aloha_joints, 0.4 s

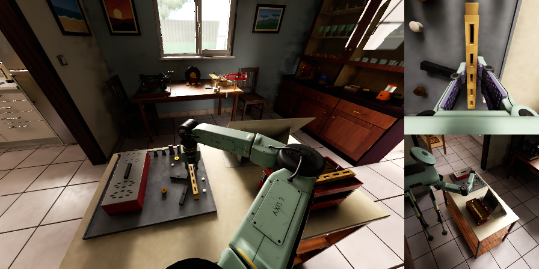R joints 58 99 -91 111 -82 86 48, 690 -18 33, 0 0 -100, 8 -100 0, 19. Torso joints 615. Base. Camera 243 -11 571, 81 -11 -58, -13 -99 0
[1.011, 1.734, -1.589, 1.939, -1.425, 1.498, 0.844, 0.16, 0.615, 0.000, 0.000, 0.000]

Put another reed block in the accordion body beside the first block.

[1.105, 1.781, -1.481, 1.979, -1.344, 1.569, 0.862, 0.10, 0.615, 0.000, 0.000, 0.000]
